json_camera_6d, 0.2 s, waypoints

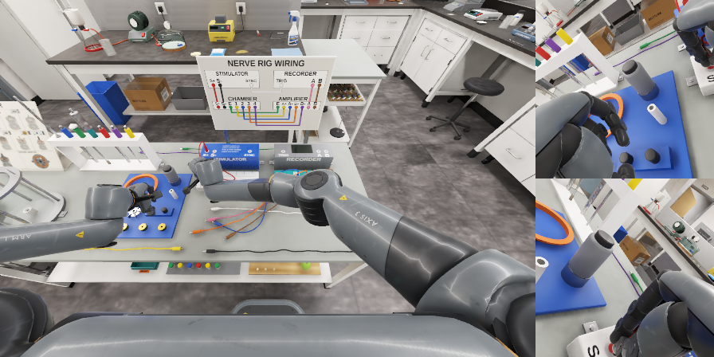R -274 -5 767, -9 44 89, -62 -73 29, 0, tips 14 39 123, 23 45 123, 6 58 126, -14 43 56. L -389 93 628, 0 63 78, 46 69 -56, 9, tips 17 -28 108, 25 -64 109, 6 -44 75, -13 -40 66. Base. Head 0 52. Camera 663, 0 -62 -79
{"right": {"position": [-0.274, -0.005, 0.767], "rotation": [-0.780, 0.525, -0.341, -0.619, -0.728, 0.294], "gripper": 0.000, "thumb": [0.014, 0.039, 0.123], "index": [0.023, 0.045, 0.123], "middle": [0.006, 0.058, 0.126], "ring": [-0.014, 0.043, 0.056]}, "left": {"position": [-0.389, 0.093, 0.628], "rotation": [0.887, -0.361, 0.288, 0.462, 0.691, -0.556], "gripper": 0.009, "thumb": [0.017, -0.028, 0.108], "index": [0.025, -0.064, 0.109], "middle": [0.006, -0.044, 0.075], "ring": [-0.013, -0.040, 0.066]}, "base": [0.000, 0.000, 0.000], "head": [0.000, 0.907]}

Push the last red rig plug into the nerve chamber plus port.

{"right": {"position": [-0.272, 0.002, 0.776], "rotation": [-0.780, 0.524, -0.343, -0.619, -0.725, 0.300], "gripper": 0.000, "thumb": [0.020, 0.067, 0.110], "index": [0.022, 0.035, 0.118], "middle": [0.006, 0.039, 0.116], "ring": [-0.014, 0.043, 0.056]}, "left": {"position": [-0.390, 0.092, 0.630], "rotation": [0.887, -0.361, 0.288, 0.462, 0.690, -0.558], "gripper": 0.009, "thumb": [0.018, -0.028, 0.108], "index": [0.026, -0.064, 0.109], "middle": [0.006, -0.044, 0.075], "ring": [-0.013, -0.040, 0.066]}, "base": [0.000, 0.000, 0.000], "head": [0.000, 0.907]}
